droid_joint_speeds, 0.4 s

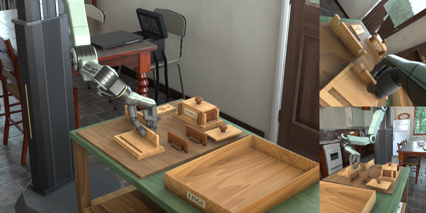R joints 32 25 76 42 -93 -106, 641 -182 65, 33 -7 -94, 27 96 2, 7, tips 19 41 149, 30 68 150, 8 67 150, -13 52 68. Torso joints 668. Base. Camera 1750 -1532 913, -56 73 -39, 79 61 0

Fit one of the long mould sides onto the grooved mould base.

[0.00, 0.01, 0.08, 0.00, -0.06, 0.05, 0.83, 0.000, -0.021, 0.001, 0.000, 0.023, 0.001, 0.000, 0.026, 0.001, 0.000, -0.002, 0.008, 0.000, 0.000, 0.000, 0.000]
